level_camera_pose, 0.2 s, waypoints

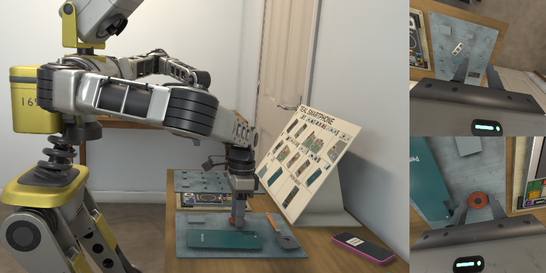R 106 405 880, 0 100 0, -10 0 99, 48. L -13 296 1244, 0 100 0, -10 0 100, 40. Base. Camera 423, 1 22 98, 100 -5 0
R526601470500600500490500599048 L497574561500600500490500600040 B500500500

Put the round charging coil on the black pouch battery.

R526601470500600500490500599046
